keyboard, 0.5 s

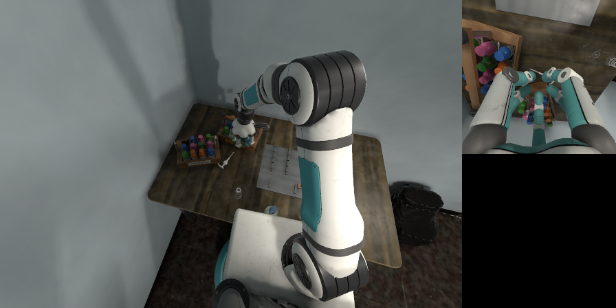R 55 737 519, 0 100 0, -87 0 -48, 29, tips 0 -23 147, 21 -7 146, 13 18 146, -14 18 147, -22 -7 147. Base. Camera 923, 0 86 52, 100 0 0

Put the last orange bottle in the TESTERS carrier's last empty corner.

> d114 s33 e4 x1
